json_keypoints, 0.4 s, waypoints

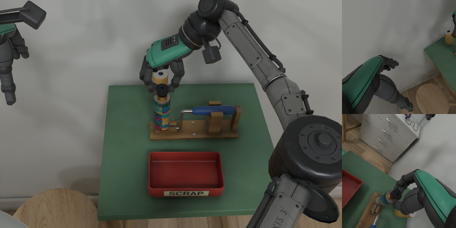R 597 -264 162, 1 -1 -100, 12 99 0, 21, tips 15 28 124, 24 65 126, 7 64 125, -10 42 56, -22 42 51. L 522 7 295, 0 0 -100, -100 0 0, 96, tips 15 12 123, 21 -106 124, 4 -106 125, -13 -107 122, -28 -104 102. Base. Camera 47 -195 708, 65 -11 -75, -13 -99 3
{"right": {"points": [595.5, -263.1, 282.0, 594.9, -284.3, 162.1, 599.7, -243.3, 161.9], "thumb": [15.0, 28.1, 124.1], "index": [24.4, 65.0, 125.7], "middle": [6.7, 63.7, 125.4], "ring": [-10.4, 42.1, 56.2], "little": [-22.1, 41.5, 50.8]}, "left": {"points": [521.9, 7.0, 415.0, 463.8, 7.0, 295.1, 579.8, 7.2, 294.9], "thumb": [15.1, 12.0, 123.1], "index": [21.1, -105.7, 124.2], "middle": [4.0, -106.2, 125.3], "ring": [-12.5, -106.9, 121.6], "little": [-28.1, -104.4, 102.2]}, "base": [0.0, 0.0, 0.000]}

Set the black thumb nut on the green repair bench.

{"right": {"points": [595.4, -264.2, 283.3, 602.5, -274.7, 163.2, 589.6, -251.8, 163.3], "thumb": [14.5, 39.3, 121.2], "index": [23.1, 57.2, 123.6], "middle": [6.4, 58.6, 123.0], "ring": [-10.1, 42.0, 56.5], "little": [-21.6, 41.6, 51.1]}, "left": {"points": [521.9, 6.9, 414.8, 463.7, 6.9, 294.9, 579.7, 7.0, 294.7]}, "base": [0.0, -0.1, 0.000]}
